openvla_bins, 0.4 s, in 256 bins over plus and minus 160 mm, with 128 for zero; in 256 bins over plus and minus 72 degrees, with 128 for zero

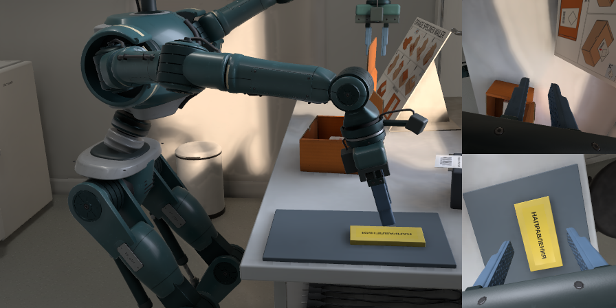R 256 89 1003, 32 92 24, -18 31 -93, 74. L 387 -275 1618, 0 98 20, 95 7 -30, 28. Base. Camera 1296, -5 -95 -30

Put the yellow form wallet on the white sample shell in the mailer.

129 154 135 128 128 128 171 128 128 128 128 128 128 65 128 128 128
